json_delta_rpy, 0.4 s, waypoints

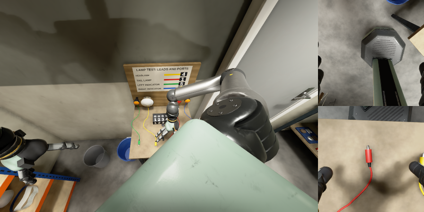R 254 -313 916, -32 26 -91, 56 82 4, 103, tips 0 -62 146, 23 102 129, 0 59 147, -23 102 129. L 451 179 1184, 0 0 -100, 0 -100 0, 126, tips 0 76 145, 23 -74 147, 0 -74 147, -23 -74 147. Base. Head -43 52. Camera 109 -53 1634, 45 -43 -79, -69 -73 0

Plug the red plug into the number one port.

{"right": {"position": {"x": -0.9, "y": -4.2, "z": -44.3}, "rotation": {"roll": -0.4, "pitch": -0.3, "yaw": -0.5}, "grip": 0.61, "thumb": {"thumb_x": 0.0, "thumb_y": 10.6, "thumb_z": -0.4}, "index": {"index_x": 0.0, "index_y": 0.1, "index_z": -0.1}, "middle": {"middle_x": 0.0, "middle_y": -18.1, "middle_z": -4.7}, "ring": {"ring_x": 0.0, "ring_y": 0.1, "ring_z": -0.1}}, "left": {"position": {"x": -0.2, "y": 0.0, "z": 0.1}, "rotation": {"roll": 0.0, "pitch": -0.1, "yaw": 0.0}}}
